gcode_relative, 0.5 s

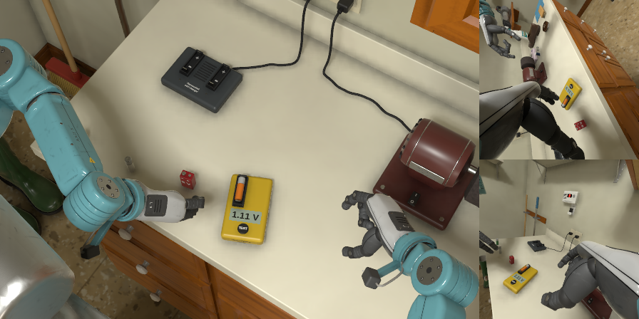R 476 -321 238, -13 50 -85, 85 51 17, 40, tips 15 9 124, 15 84 125, 6 43 75. L 365 -19 179, 34 42 -84, -51 84 21, 96, tips 16 12 123, 21 -106 124, 4 -107 126. Camera 38 -444 1308, 37 28 -89, 55 -83 -3

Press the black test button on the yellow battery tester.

M2
